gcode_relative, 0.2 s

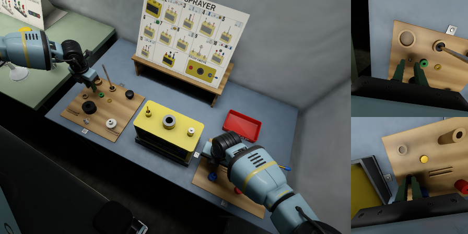R 483 -275 29, 0 0 -100, 8 -100 0, 12. L 510 378 44, -1 0 -100, 7 -100 0, 25. Base. Camera 222 -203 769, 43 19 -88, 49 -87 6

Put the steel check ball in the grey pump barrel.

T1 G91 G1 X0.0 Y0.0 Z7.9 A0.0 B0.0 C0.0 S8.3
